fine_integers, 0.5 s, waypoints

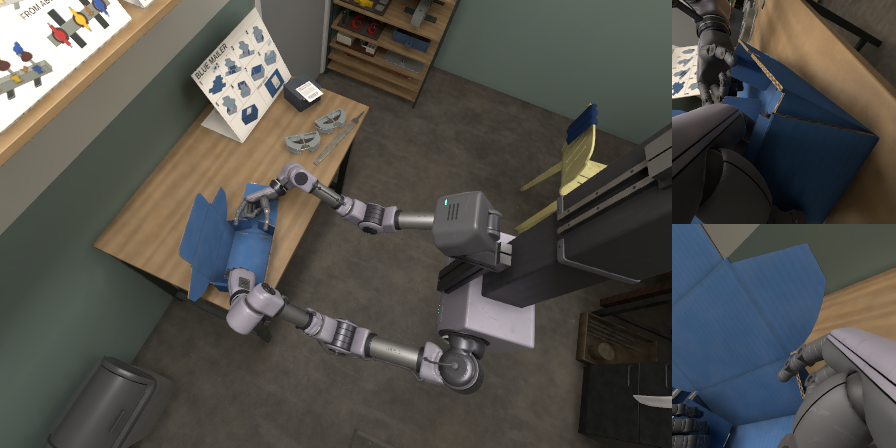R 724 -47 904, -12 93 -34, 99 12 -5, 55, tips 20 -1 124, 25 94 126, 5 43 73, -11 40 65, -27 37 58. L 700 150 862, 51 3 -86, -7 100 -1, 26, tips 14 -26 123, 22 -69 125, 5 -65 124, -12 -61 122, -31 -61 109. Base. Camera 429 355 1940, 3 -43 -90, -96 -27 10
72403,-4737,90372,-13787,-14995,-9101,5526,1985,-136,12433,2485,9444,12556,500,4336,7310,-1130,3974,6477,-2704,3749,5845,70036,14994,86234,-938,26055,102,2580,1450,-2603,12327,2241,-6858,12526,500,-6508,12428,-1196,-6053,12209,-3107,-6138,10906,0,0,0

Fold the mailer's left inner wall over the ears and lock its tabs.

72103,-4750,89508,-13807,-14914,-8986,2472,1577,1348,12458,2369,7940,12606,500,4352,6726,-1137,3977,5883,-2707,3748,5453,69818,15212,85425,-850,26142,247,1105,1748,-5303,11427,2041,-4857,11926,500,-5707,12128,-1220,-6014,12201,-3156,-6167,10908,-3,22,-2
